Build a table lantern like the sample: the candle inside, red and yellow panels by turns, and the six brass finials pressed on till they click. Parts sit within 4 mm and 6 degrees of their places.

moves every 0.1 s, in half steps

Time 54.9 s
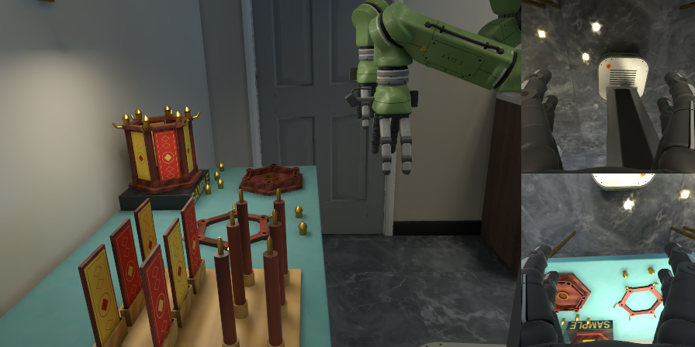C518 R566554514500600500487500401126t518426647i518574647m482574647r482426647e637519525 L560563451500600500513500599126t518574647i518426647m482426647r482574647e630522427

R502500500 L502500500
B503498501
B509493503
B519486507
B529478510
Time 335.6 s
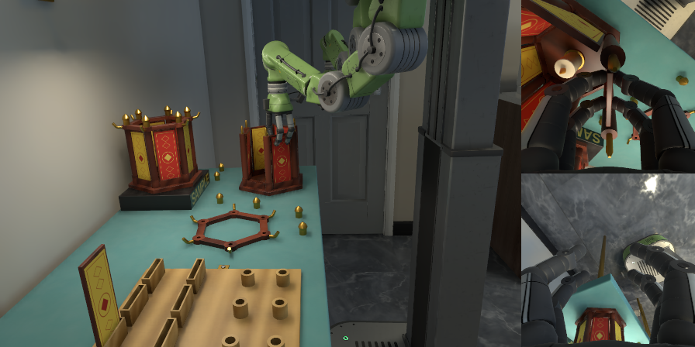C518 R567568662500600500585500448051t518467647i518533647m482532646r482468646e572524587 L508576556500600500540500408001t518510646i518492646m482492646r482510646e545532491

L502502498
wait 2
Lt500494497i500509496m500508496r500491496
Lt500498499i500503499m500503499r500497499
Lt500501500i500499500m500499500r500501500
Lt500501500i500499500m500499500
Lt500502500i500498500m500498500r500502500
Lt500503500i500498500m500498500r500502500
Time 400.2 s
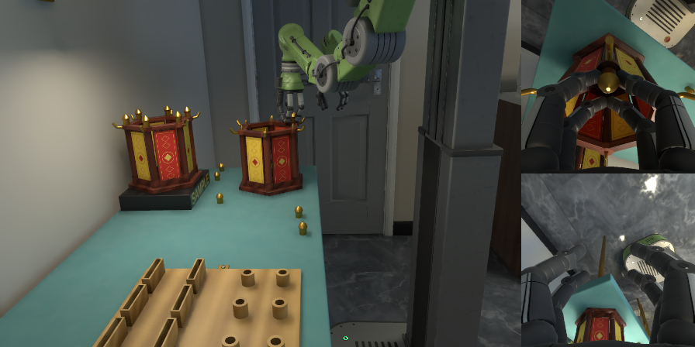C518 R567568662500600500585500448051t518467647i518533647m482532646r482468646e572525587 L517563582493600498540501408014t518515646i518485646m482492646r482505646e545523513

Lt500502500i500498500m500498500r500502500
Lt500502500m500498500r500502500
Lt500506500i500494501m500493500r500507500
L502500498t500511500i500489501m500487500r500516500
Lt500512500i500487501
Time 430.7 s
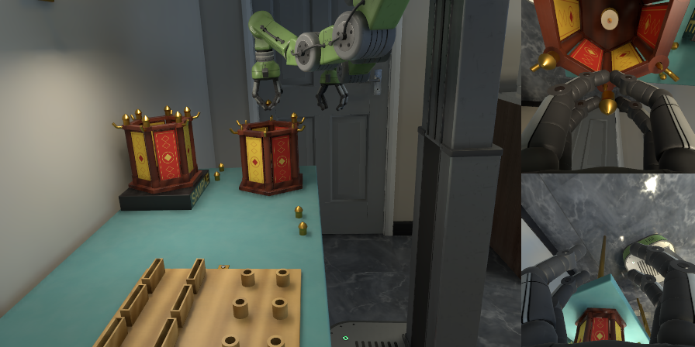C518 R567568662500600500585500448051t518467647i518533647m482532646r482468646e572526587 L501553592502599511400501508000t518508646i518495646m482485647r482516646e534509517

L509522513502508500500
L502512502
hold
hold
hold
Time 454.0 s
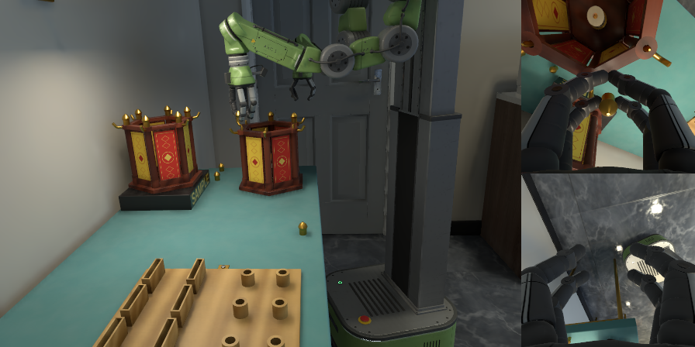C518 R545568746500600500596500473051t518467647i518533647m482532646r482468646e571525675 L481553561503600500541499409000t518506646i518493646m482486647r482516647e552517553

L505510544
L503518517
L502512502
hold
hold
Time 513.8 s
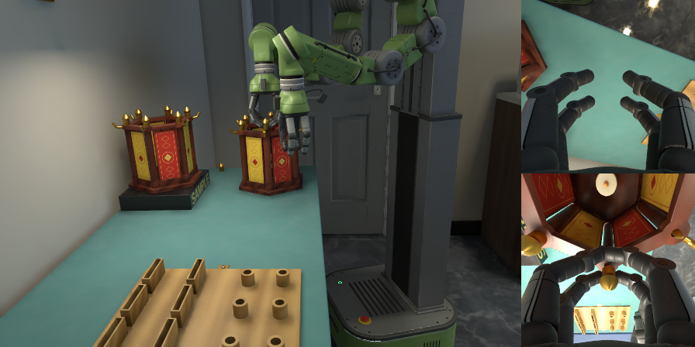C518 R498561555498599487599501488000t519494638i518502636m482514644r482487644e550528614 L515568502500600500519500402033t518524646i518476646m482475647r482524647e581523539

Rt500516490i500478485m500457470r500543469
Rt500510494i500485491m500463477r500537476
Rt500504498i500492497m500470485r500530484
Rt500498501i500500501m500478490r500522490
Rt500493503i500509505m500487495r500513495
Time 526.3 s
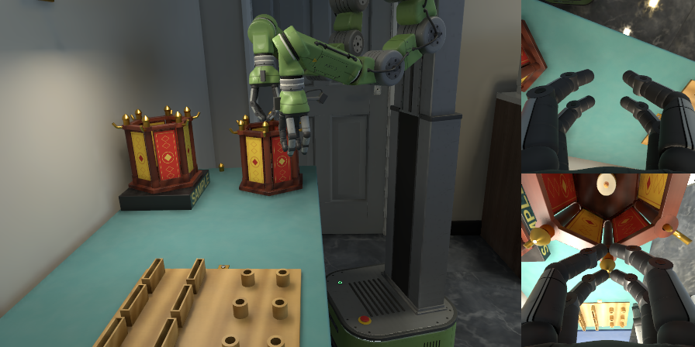C518 R498555556498599487599501488000t518493647i518509647m482509647r482494647e549525614 L515568502500600500519500402033t518524646i518476646m482475647r482524647e581523539

Ri500495500m500495500
R502502502t500503498i500494498m500495498r500506497
R502508502t500513493i500480490m500481490r500520489
R502516502t500507497i500490495m500491496r500511495
R502522502t500504499i500494498m500495498r500507498
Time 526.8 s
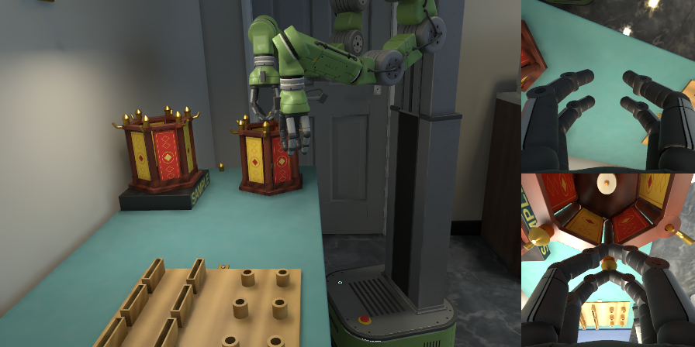C518 R498556555497599486599501488000t518495646i518506647m482506646r482496646e549525614 L515568502500600500519500402033t518524646i518476646m482475647r482524647e581523539

R502530502t500503499i500495498
R502538502m500496498r500505498
R502542502i500495497m500495498r500505498
Rt500503498
hold
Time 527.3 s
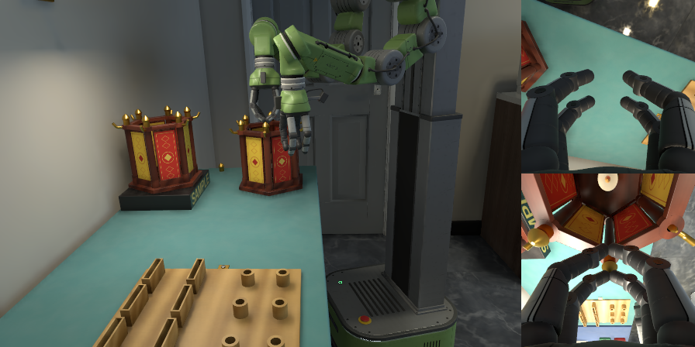C518 R498557555496599483599502488000t518495646i518507647m482508645r482495645e549527614 L516568503500600500519500402033t518524646i518476646m482475647r482524647e580523539

Ri500495498m500495500
hold
R503532505i500496498
R503522505
R503508505
R503496505
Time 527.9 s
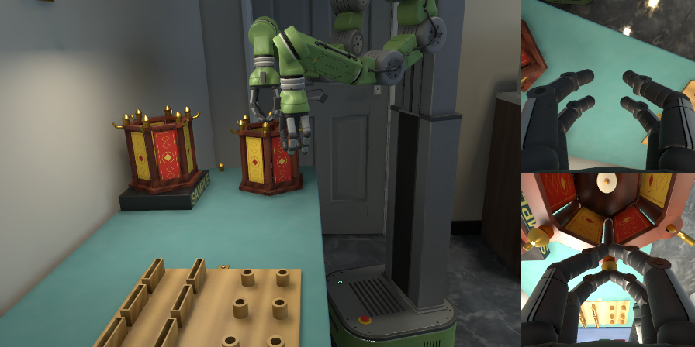C518 R498556555497599485599501488000t518495646i518507646m482508646r482495646e549526614 L515568502500600500519500402033t518524646i518476646m482475647r482524647e580524539

R503490505t500501499i500497498m500497499r500504499
Rt500494500i500504500m500504500r500496500
Rt500485500i500513500m500513500r500485500
Rt500482501i500517501m500516501r500481501
R504496503r500484501
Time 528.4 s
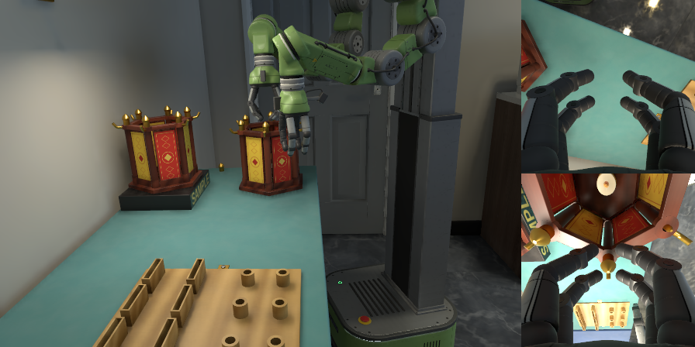C518 R498555556498599487599501488024t518479647i518519647m482520647r482482647e549525614 L515568502500600500519500402033t518524646i518476646m482475647r482524647e581523539

Rt500494500m500507500
Ri500503500
R500500502
R502504502i500499500
R501512504
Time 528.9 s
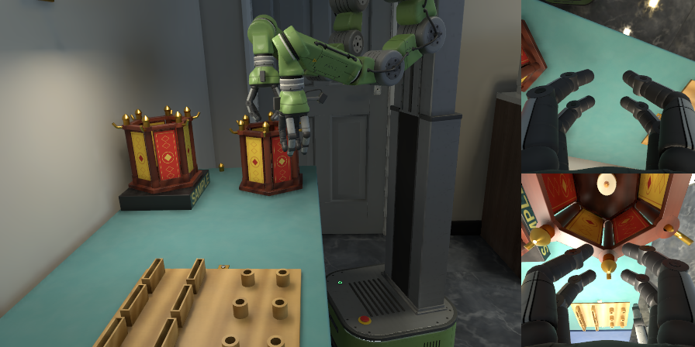C518 R498556556498599487599501488032t518476646i518524647m482524646r482476647e549525614 L515568502500600500519500402033t518524646i518476646m482475647r482524647e581523539

R504522503t500501500m500499500r500501500
R502530502
R502530502
R502520502
R502508502
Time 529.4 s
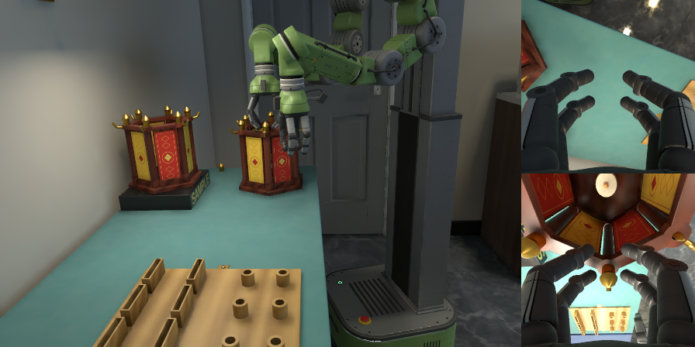C518 R498562556498599487599501488030t518477646i518523647m482523646r482477647e550529615 L515568502500600500519500402033t518524646i518476646m482475647r482524647e581523539

hold
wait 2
R502498500t500502500i500497499m500498500r500504499
Rt500504500i500494499m500496500r500506499
Rt500504500i500495500m500496500r500506500
Rt500504500i500496500m500496500r500504500
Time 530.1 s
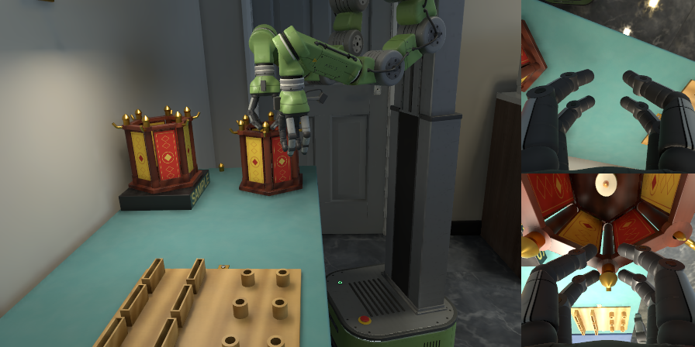C518 R498562555498599487599501488022t518481646i518519646m482520646r482482646e550529615 L515568502500600500519500402033t518524646i518476646m482475647r482524647e581523539

Rt500504500i500496500m500496500r500504500
Rt500504500i500495500m500496500r500505500
Rt500504500m500495500r500501500
Rt500504500i500496500m500501500r500499500
Rt500504500i500495500
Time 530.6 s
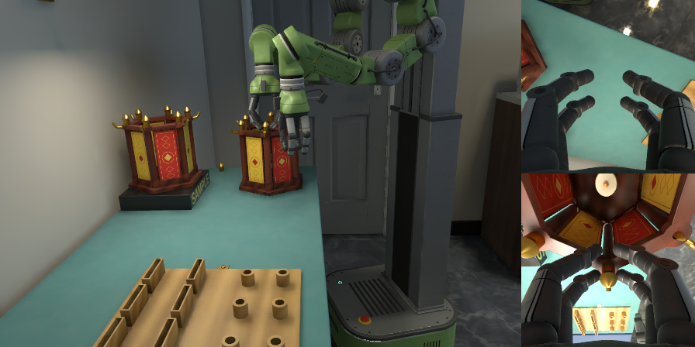C518 R498562555498599487599501488010t518487646i518513646m482518647r482482647e550529615 L515568502500600500519500402033t518524646i518476646m482475647r482524647e581523539

Rt500504500i500495500
Rt500504500i500495500
Rt500504500i500495500r500501500
Rt500504500i500495500
Rt500504500i500496500
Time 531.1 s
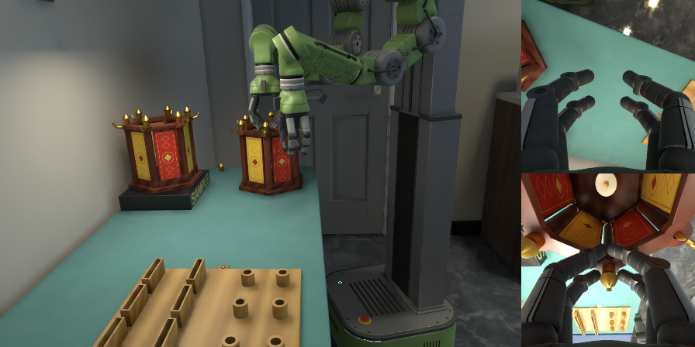C518 R498562555498599487599501488000t518493647i518507647m482519647r482483647e550529615 L515568502500600500519500402033t518524646i518476646m482475647r482524647e581523539

Rt500501500i500498499m500497499r500503499
Rt500505498i500492496m500491497r500509497
Rt500503498i500494497m500493498r500507498
hold
hold
Rt500503499
hold
hold
hold
hold
hold
hold
hold
hold
hold
Rt500502499
Ri500496498
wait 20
R502496502
R502492502
hold
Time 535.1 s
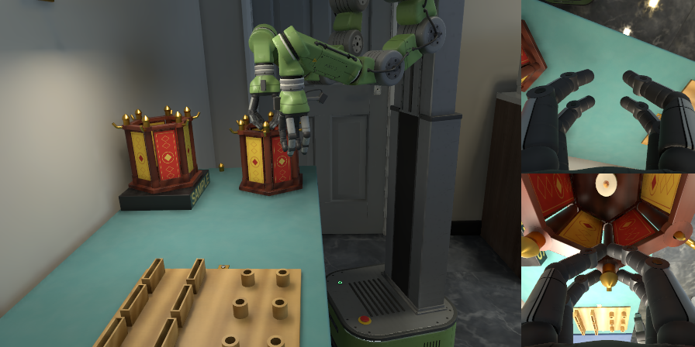C518 R498562555498599487599501488000t518493646i518506646m482517646r482484647e550528614 L515568502500600500519500402033t518524646i518476646m482475647r482524647e581523539

hold
hold
R504498503
R504500503t500502499
Rt500497499i500502499m500497499r500503498
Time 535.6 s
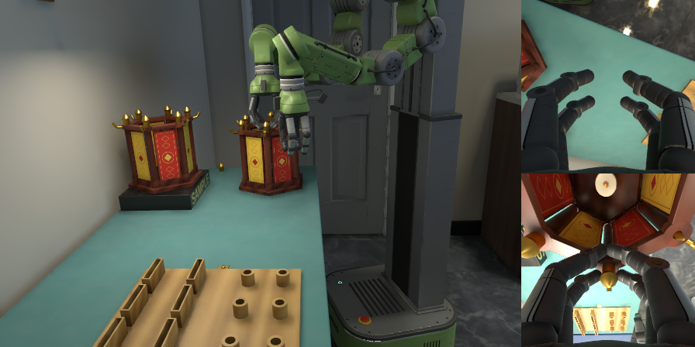C518 R498562555498599487599501488000t518493646i518506646m482517646r482484647e550529615 L515568502500600500519500402033t518524646i518476646m482475647r482524647e581523539

Rt500488500i500512501m500503500r500497500
Rt500483500i500519501m500506500r500492500
R502498502m500507500r500492500
Rm500505500
R502500502m500502500
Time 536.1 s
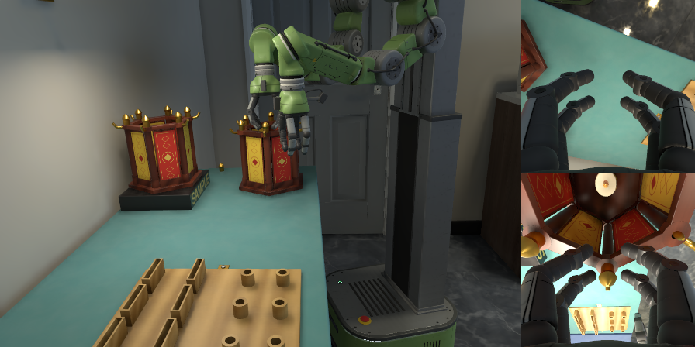C518 R498562555498599487599501488032t518475646i518524647m482524646r482476647e550529615 L515568502500600500519500402033t518524646i518476646m482475647r482524647e581523539

Rr500499500
R502496502t500501500i500500499
R502484502
R502468502i500499500
R496448507500502500500
R489438514500508500500
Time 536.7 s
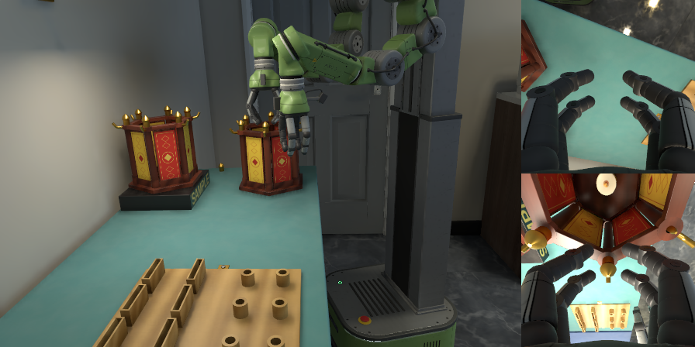C518 R498556556498599487599501488032t518476646i518524647m482524646r482476647e549525614 L515568502500600500519500402033t518524646i518476646m482475647r482524647e581523539

R469452532498520500500
R448474553498534500500
R427490569498546502500
R413498578498554502500
R410508580498558502500
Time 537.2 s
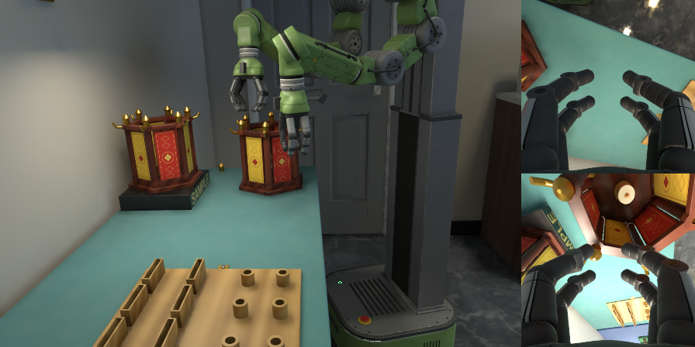C518 R482550569493599486590500457031t518476646i518524647m482524646r482476647e543523618 L515568502500600500519500402033t518524646i518476646m482475647r482524647e581523539

R411520576498560502500
R420542571500560502500
R426562571502558500500
R438576573502556500500
R444580576500554500500
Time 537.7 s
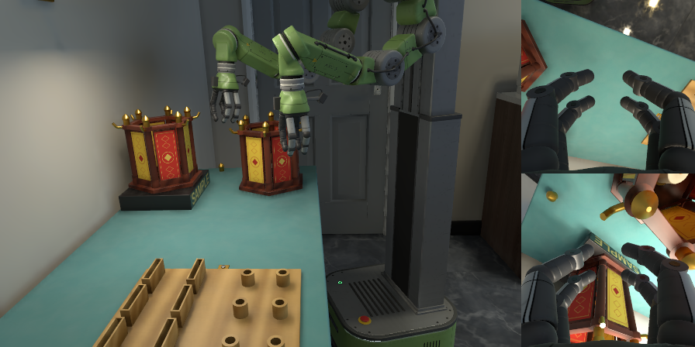C518 R461562588488599492556500417031t518476646i518524647m482524646r482476647e534528624 L515568502500600500519500402033t518524646i518476646m482475647r482524647e581523539

R453582580500552502500
R460584584500550502500
R471588584500548502500
R477590583499546504500
R481586582501548504500
